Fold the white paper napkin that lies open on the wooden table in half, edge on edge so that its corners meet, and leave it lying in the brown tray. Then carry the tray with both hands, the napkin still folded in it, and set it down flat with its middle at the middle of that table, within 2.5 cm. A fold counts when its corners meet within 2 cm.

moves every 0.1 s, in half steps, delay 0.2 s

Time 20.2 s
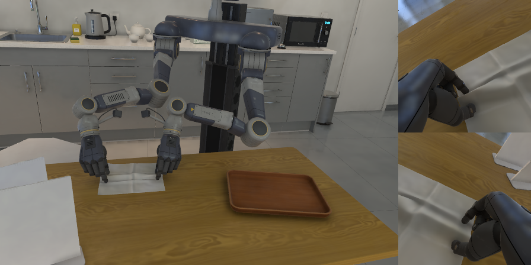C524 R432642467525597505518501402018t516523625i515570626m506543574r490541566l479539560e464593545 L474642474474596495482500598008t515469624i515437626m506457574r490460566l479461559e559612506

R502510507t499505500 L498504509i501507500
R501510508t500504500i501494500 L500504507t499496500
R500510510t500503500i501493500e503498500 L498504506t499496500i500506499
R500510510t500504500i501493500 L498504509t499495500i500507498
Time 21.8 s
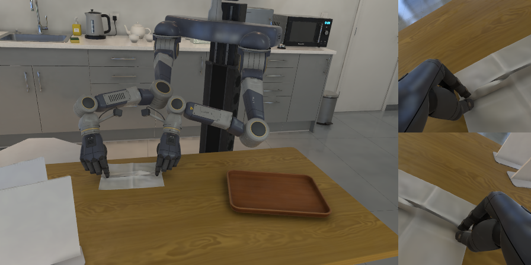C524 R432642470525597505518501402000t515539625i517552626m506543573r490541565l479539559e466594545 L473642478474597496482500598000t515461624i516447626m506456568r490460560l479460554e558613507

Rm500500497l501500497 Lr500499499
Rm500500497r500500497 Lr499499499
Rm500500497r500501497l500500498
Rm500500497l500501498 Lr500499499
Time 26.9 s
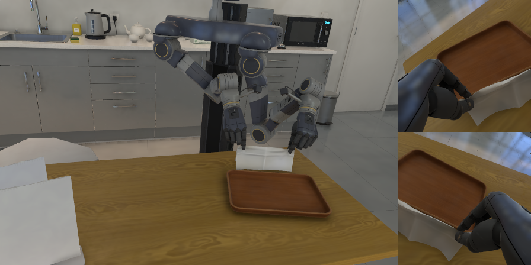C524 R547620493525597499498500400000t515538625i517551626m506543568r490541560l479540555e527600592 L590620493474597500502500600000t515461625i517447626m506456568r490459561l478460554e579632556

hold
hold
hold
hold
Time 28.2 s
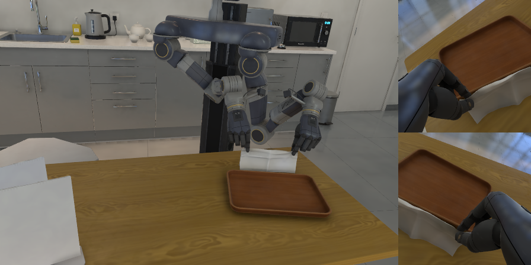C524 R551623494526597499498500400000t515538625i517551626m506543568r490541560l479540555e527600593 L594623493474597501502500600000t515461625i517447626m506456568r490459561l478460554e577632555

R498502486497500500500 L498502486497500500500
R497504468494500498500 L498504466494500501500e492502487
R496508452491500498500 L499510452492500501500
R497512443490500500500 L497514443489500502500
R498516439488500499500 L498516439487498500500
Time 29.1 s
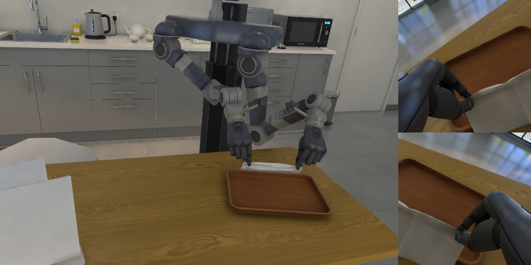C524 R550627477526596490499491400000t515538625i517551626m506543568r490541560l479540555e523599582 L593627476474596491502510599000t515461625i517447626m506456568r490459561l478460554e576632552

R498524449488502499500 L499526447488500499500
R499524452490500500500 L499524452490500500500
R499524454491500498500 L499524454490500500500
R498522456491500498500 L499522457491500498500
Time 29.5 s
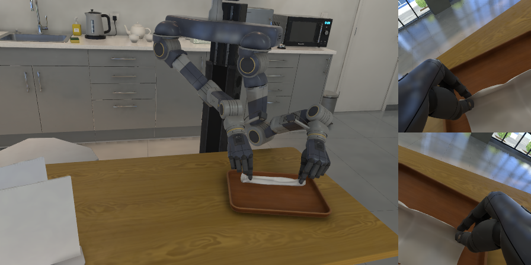C524 R550633462525595482498482402000t515538625i517551626m506543568r490541560l479540555e519598574 L593633461473595482501519598000t515461625i517447626m506456568r490459561l478460554e575632550

R500520460493500500500 L499522462493500500500
R498516469 L499516467
R498512476497500500500 L498512476
L498504489
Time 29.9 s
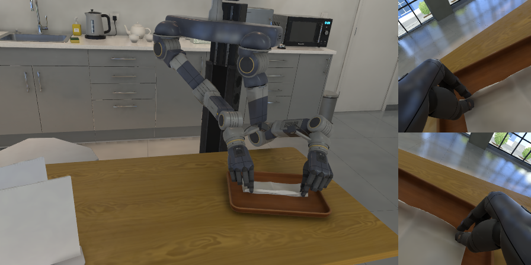C524 R550639452526594477499477403000t515538625i517551626m506543568r490541560l479540555e514595566 L593639452473594478502523597000t515461625i517447626m506456568r490459561l478460554e576632548

R498500499
R500498503498500499500 L500498503
hold
hold
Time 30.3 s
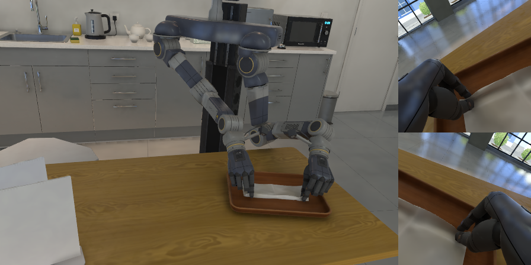C524 R550640450526594477499476403000t515538625i517551626m506543568r490541560l479540555e511593561 L593640449473594478502524597000t515461625i517447626m506456568r490459561l478460554e576631547

hold
Rt500504499i500498499m500500502r500500501l500500501 Lt500498499i500503499m500500502r500500501l501500502
Rt500497499i499506500m500500504r500499503l500500502 Lt500504500i499495500m500500504r500500502l500500503
Rt500492499i498513500m500500506r500498504l500500503 Lt500509500i499489500m500500506r500500504l500500503
Rt500492499i498517500 Lt500509500i499488499
Ri498511499r500500502l500500502 Lt499509500m500500502l500500502
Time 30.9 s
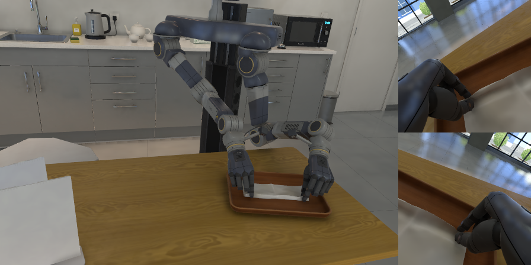C524 R550640450526594476499476403000t515536625i517552626m506543571r490540562l479540556e511593562 L593640449473594477501524597000t515463624i516446626m506456571r490459562l478460557e576631547

Ri499504499 Lt499508500i499497500r500500502
Rr500501501l500499501
R499494502i500499500 L500498500t499506500r500501501l501501501
R498480499t499498501l500499501 L500482497
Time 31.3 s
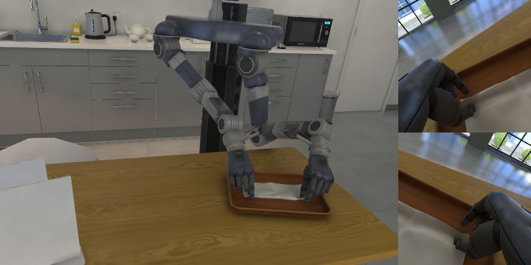C524 R550640450526594476499476403009t515530624i515565625m506543574r491540565l479540559e511593562 L593639449473594477501524597009t515470624i515436625m506456574r490459565l478460559e576631547

R498462493501502498500t500499500 L500464493499498502500t499503501
R496448492504506491500e510472490 L503448492503494510500t500498501
R491444496509510482500t500501500e512472494 L506444495510490517500t500496501
R485454506514516471500e513484502 L512454504516484529500t500496500
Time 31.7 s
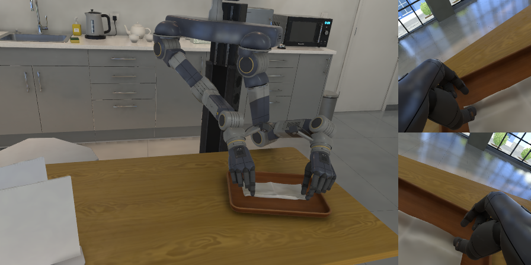C524 R550635448527594477497477403010t515528624i515564625m506543574r490540566l479539560e511592561 L593635448472593477500524597014t515475624i515436626m506456574r490460566l479461560e578631545

R482468514520522460500e513492510 L516470512520478540500
R480478520521524456500 L520476517521476546500
R480480520522526454500 L518478519522476544500e523486490
R480482520523526455500 L518478519522476544500e523486492
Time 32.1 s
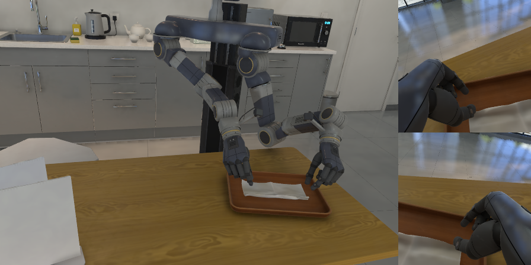C524 R547626450547587483480491402009t515529624i515564625m506543574r490540566l478539560e515588561 L595626449453587484483509598010t515471625i515436626m506456574r490460566l479461560e584627540

R481480518523524455500 L518480519522474544500
R481478518521524456500 L517480520522474544500
R480480520521524456500 L517480520522476544500
R483482522523524455500 L517480520524476545500
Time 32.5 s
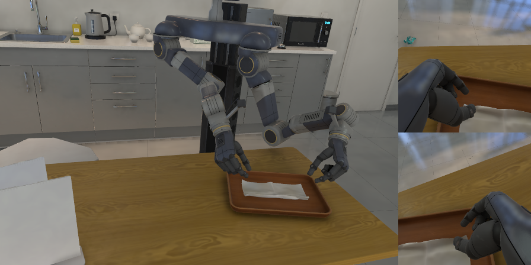C524 R545622453568572485465514408009t515529624i515564625m506543574r490540566l478539560e518587564 L598622452432572486467487594010t515471625i515436626m506456574r490460566l479461560e588625538

R483482522523524455500 L517480520524476545500
R483480522521524456500e517482510 L514480521522476544500
R483480522521524456500 L514482521522476544500
R487482520521522458500 L513482520522476541500
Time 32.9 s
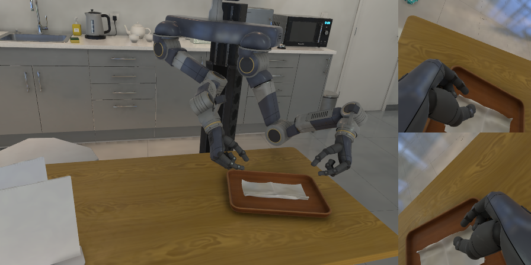C524 R541616457587545479458545421009t515529624i515564625m506543574r490540566l478539560e521586567 L602616456413545481460455580010t515471625i515436626m506456574r490460566l479461560e590623536

R487486518519520464500 L511484518518480536500
R489488514513516472500 L508488516514484528500
R494490511509510482500 L504492511510490520500
R497494508504504491500 L502494507
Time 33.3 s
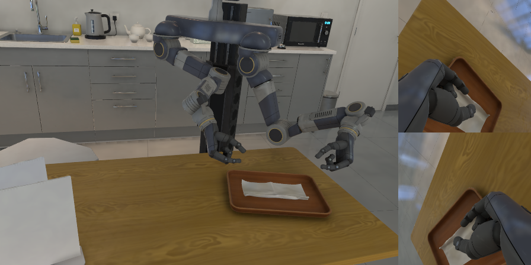C524 R538612461592522468462567436009t515529624i515564625m506543574r490540566l478539560e524582570 L604612459407522471464433565010t515471625i515436626m506456574r490460566l479461560e591623536

L500496503500498503500
R499500502500500500500
hold
Lt501500500i500499500
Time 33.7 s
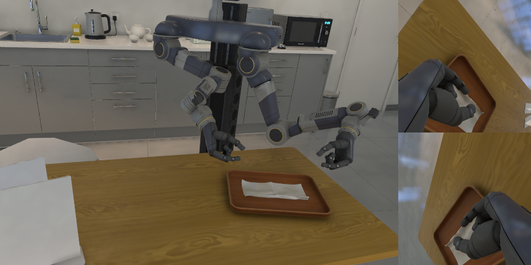C524 R538611462593517466465571439009t515529624i515564625m506543574r490540566l478539560e525581570 L605611460407517468466428561010t515471625i515436626m506456574r490460566l479461560e591623536

Lt515494500i500492501m500501504r500500501
Lt539477491i499464498m498491530r499500517l500501504
Lt548459476i506436484m496449551r496473548l496493529
Lt535446462i508439476m495405532r491421546l488459544
Lt503445457i509460476m500406500r493402515l478425524
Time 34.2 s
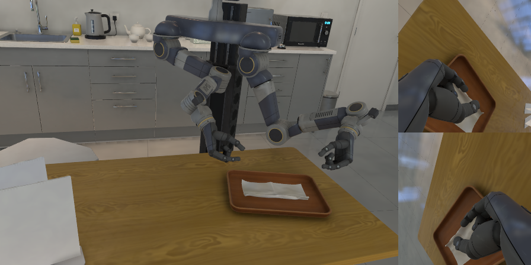C524 R538611461593517466465571440009t515529624i515564625m506543574r490540566l478539560e525581570 L605611460407517468466429561009t532464624i515424627m506457583r490461570l479461561e591623536

Lt487463470i507482485r496424484l484426496
Lt487484488i505492492m503482488r500467480l494458484
Lt493496498i503496496m501491491r500489490l500486490
Ri500501500 Lt498499500r500496496l501494495
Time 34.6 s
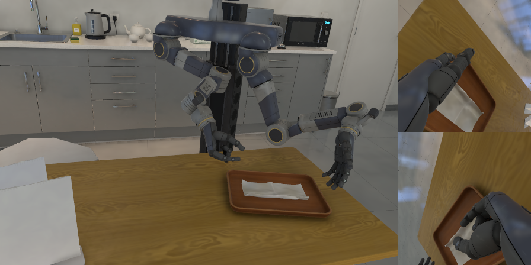C524 R538611461593517466465571440009t515529624i515564625m506543574r490540566l478539560e525581570 L605611460407517468466429561027t562400577i524360601m503356611r482366608l460393598e591623536

Rt515506500i500511501m500500502r500500502 Li500499499
Rt538522492i500537498m498512532r499500516l500500504 Lm500498498
Rt549541477i504560486m496555551r496526548l497508530
Rt535554462i510562474m495599529r493577547l487543544 Ll500500499
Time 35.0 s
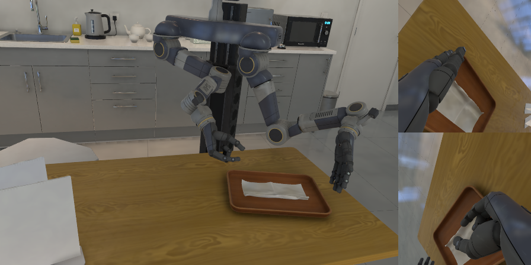C524 R538611461593517466465571440010t518530625i515567626m506543575r490540566l478539560e525581570 L605611460407517468466429561029t556396574i527356597m504347603r482355598l460377586e591623536

Rt504555456i509539477m500596494r493597516l478576524
Rt490536471i507517486m502557476r496574487l482570499 Ll500500499
Rt492516486i504507493l495539485 Ll500500501
Rt493505496i502504495m501505495r500511491l500514488 Ll500500501
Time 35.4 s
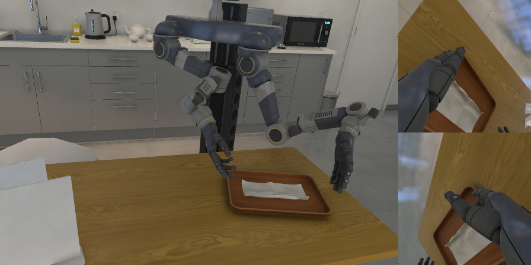C524 R538611461593517466465571440034t569586588i523636605m502634618r484608620l465579606e525581570 L605611460407517468466429561030t556396574i527356597m504346602r482355598l460377585e591623536

R500500503t495502500i501503497r500506494l502507493 L498500503
R505510504t496502500r500505495l501505495 L495512504l500500499
R509524504 L492526504l500499498
R512536504 L488536503500502500500
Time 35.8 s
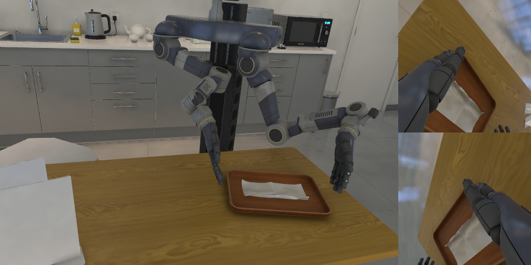C524 R538611461593517466465571440030t556603574i527643597m504653602r483642600l459621587e525581570 L605611460407517468466429561030t556396574i527356597m504346602r482355598l460377585e590623536

R515538504498502499500t501500500 L485536504l500499498
R519526504 L479526504
R522512504 L478512503
R523504502t499500500 L476504505
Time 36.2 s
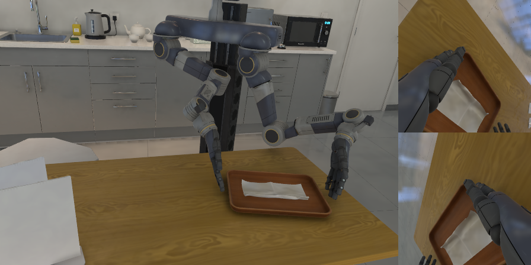C524 R541618462592516466465571439030t556604575i527644597m504654602r482645597l460623585e525585572 L603619461406517469467429562030t556396574i527356597m504346602r482355598l460378587e587625538

R523500502t498501500 L478500503l499498498
R523498502m500501499 L477498500
R525498504t500501500m499500500 L477498500m500501501
Rt500500499m499499501r500498502 L480498503r500501501l500502502
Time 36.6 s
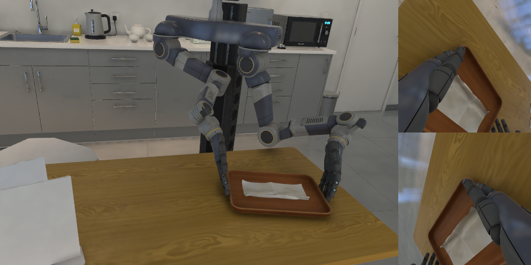C524 R545620461592517465464571439031t557603574i527644597m505655600r483646596l460624584e525585573 L598620461407517469466429562030t556396574i527356597m504346601r482355598l461378586e583627540

R516496505501496496500t501500500 Lr500502502l500503502e501502506
Rt499500500m499497503r499496505l499497503 Lm500505505r500503503l500502502
R515496506t499500500m498496505r499496505l499497504 Lm500505506l500503502
Rm498494506l499496505 Lr500504504l500503503
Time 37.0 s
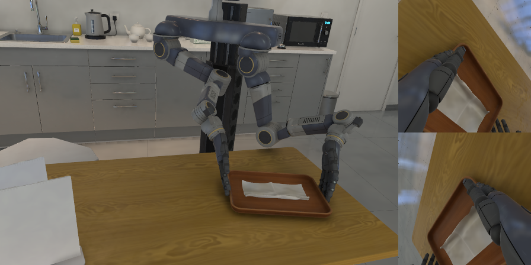C524 R546621461591519464462570440032t557603574i527644597m505657597r483648594l460626582e526585573 L596621461407519468464429561031t556396574i527356597m504343598r482353595l460375583e582628541

R515486506t498501500r500495506l500495506e501482496 L489488502m500504505l499503504e500490500
R515470506m499494507r500494507l500496505e501466496 L489472502m500506507r500503504l499503504e500472500
R515454506t498501500m499495506l500496504e500456497 L490456503l499504505e501458498
R515452506t501499500m499495506r500494506l501495505e500456497 L489454504m500506508l500503504e500456497
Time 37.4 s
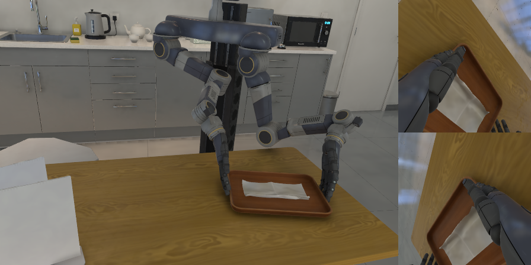C524 R546620461591519464462570440031t557603574i527644597m504656598r482647595l459625583e526584573 L596620461407519468464429561031t555396574i527356597m504343598r482353594l460375582e583627541

R516460505t501500500m499494506l501495505e498462496 L488464503m500507508r500505506l500503504e498464499
R516476505m499494507l501495505e498478496 L487480500m500508509r500506507l500504505e498480499
R518490506m499494507r501495506l501495505 Ll500505506
Rm499494507r501495506l501495505 Lm500509510l500505505
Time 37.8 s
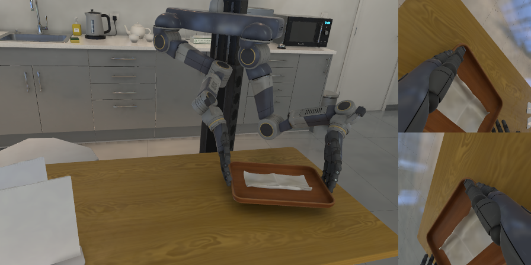C524 R546611461591519464461570440030t556604574i527644597m504654600r482645597l459623585e526575573 L596611461407519467464430561031t556396574i527356597m504343598r482353595l460375582e583619541

Lm500509510r500506506l500505505
Rm499494507l501495505 Lm500509510
Rl501495506 Lm500509510
Lr500505505l499504504
Rm499493507r501496504 Lr500505506
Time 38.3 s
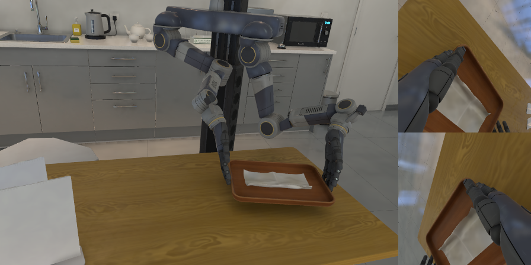C524 R546611461591520463461570440030t556604574i527644597m504654601r482644598l460622585e526575573 L597611461408520467463430561030t556396574i527356597m504346601r482356598l460378585e583618541

R509494504l501496504 L473498500
R492494501l501497504 L455498497498506509500l500504504
R472494497 L434496491r501504505
R457492491500496490500l501497504 L420496488m500508508l500504505
R442494487m499493508r500496504l501497503 L406498482r500504504
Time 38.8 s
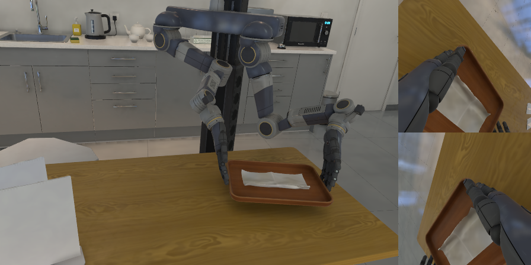C524 R543611461591520464461570440029t556604574i527644597m505654601r483644598l460623586e525575572 L594611460408520467463430561030t556396574i527356597m504346602r482356598l460378586e581619542

R431494486l501496504 L396498480m500508508r500503503l500503504
R426494485499496492500l501497503 L388498479501508508500m500508508r500502502
R424494485r500496505 L387498481r500503503l500504504
R422494484m498492508l500496504e453494453 L387498481
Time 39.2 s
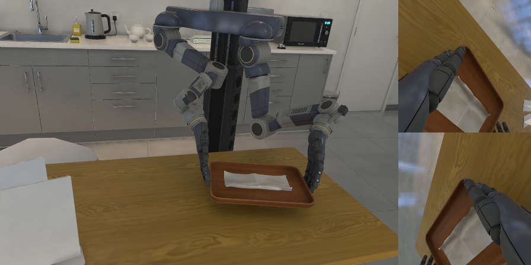C524 R530611458591520463461570441030t556604574i527644597m505654601r483645597l460623585e520576566 L581611457408520467463430561030t556396574i527356597m504347602r482356599l460378586e574621544

R422494484e447490451 L387496481
R423494483 L386496480500506507500l500503503
R423496483502496491500m498492508 L386498480l499503502
R423496483r500496504 L386498480
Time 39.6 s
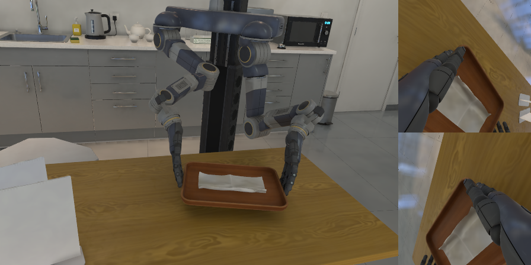C524 R509611453590520462460570441030t556604574i527644597m505654601r483645598l460623585e510576557 L560611452407520468464430561030t556396574i527356597m504347602r482356598l460378586e568623547

R423494483499496492500m498492509 L387496481r500503502
R423494483 L386496482498506509500l500502503
R423494483499496492500r500497503l501497503 L386496482
R432500484 L395502484500506507500m500509509r501502503
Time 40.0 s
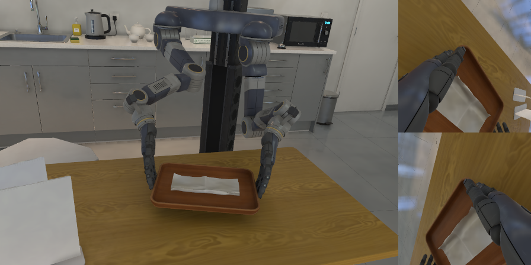C524 R486611449590520461460570441029t556604574i527644597m504654601r482644598l460622586e496575548 L537611446407520469464430562030t556396574i527356597m504347602r482356598l460378585e566623546

R442508487m499493508 L408510486r500502502
R466520492 L430522493501506508500r500502503l500503503
R490530497m499493507 L453532500r500504504
R507530500m499492509l500497503 L470532503r500504505
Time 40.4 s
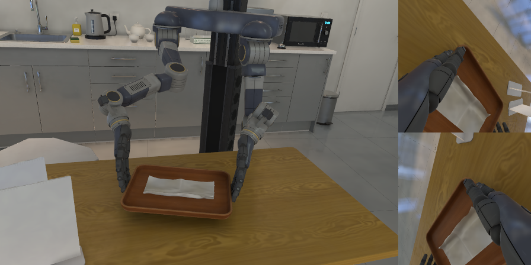C524 R469612445590519461460570441030t556604574i527644597m504654601r482644598l460622586e480575542 L520612442407520470465430562030t556396574i527356597m504346601r483355597l460377585e564623543

R513524502m499492508 L478524503r500503504
R518518503m499493507 L481518506m500509510r500503504l500502502
R518514503m499491508l500498503 L482516507r500503503
R518508503 L484508505m500510510
